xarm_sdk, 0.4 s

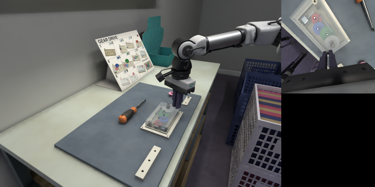R 599 -122 64, 1 -1 -100, 92 -39 1, 8. Camera 422 442 418, 46 -75 -47, -85 -52 0
arm.set_servo_cartesian([598.6, -121.9, 64.5, 179.6, 0.1, 67.0])
arm.set_gripper_position(60)

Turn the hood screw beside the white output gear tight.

arm.set_servo_cartesian([598.4, -121.7, 64.7, 179.6, 0.2, 61.5])
arm.set_gripper_position(138)
